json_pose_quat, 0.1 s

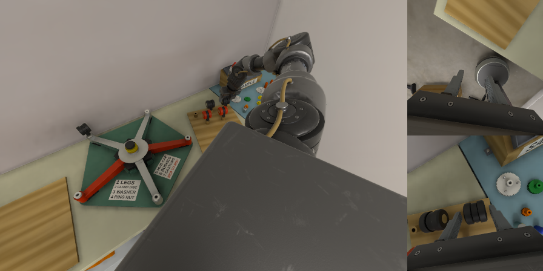R 397 -788 84, 33 -26 -91, -62 -78 0, 62. L 399 310 203, 0 0 -100, -12 -99 0, 51. Base. Head -57 52. Camera 91 -64 709, 33 -52 -79, -84 -54 0
{"right": {"position": [0.397, -0.788, 0.084], "rotation": [0.072, 0.922, -0.322, 0.202], "gripper": 0.062}, "left": {"position": [0.399, 0.310, 0.203], "rotation": [0.002, -0.998, 0.058, 0.000], "gripper": 0.051}, "base": [0.000, 0.000, 0.000], "head": [-0.998, 0.907]}

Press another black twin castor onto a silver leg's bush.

{"right": {"position": [0.396, -0.788, 0.071], "rotation": [0.073, 0.922, -0.323, 0.203]}, "base": [0.000, 0.000, -0.001]}
